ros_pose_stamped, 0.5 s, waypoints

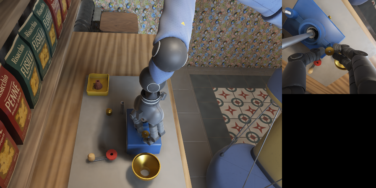R 815 -91 131, 0 1 -100, -40 92 0, 21, tips 0 -23 175, 15 20 177, -15 21 177. Camera 1050 344 843, -29 -63 -72, -93 36 7
pose: {position: {x: 0.8150, y: -0.0908, z: 0.1314}, orientation: {x: -0.202, y: 0.979, z: 0.002, w: 0.002}}
gripper: {position: 0.0211}
thumb: {thumb_x: 0.0000, thumb_y: -0.0229, thumb_z: 0.1750}
index: {index_x: 0.0152, index_y: 0.0201, index_z: 0.1770}
middle: {middle_x: -0.0152, middle_y: 0.0213, middle_z: 0.1768}

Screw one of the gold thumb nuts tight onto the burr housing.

pose: {position: {x: 0.8163, y: -0.0907, z: 0.1313}, orientation: {x: -0.404, y: 0.915, z: 0.002, w: 0.003}}
gripper: {position: 0.0000}
thumb: {thumb_x: 0.0000, thumb_y: 0.0162, thumb_z: 0.1540}
index: {index_x: 0.0152, index_y: -0.0121, index_z: 0.1620}
middle: {middle_x: -0.0152, middle_y: -0.0093, middle_z: 0.1633}
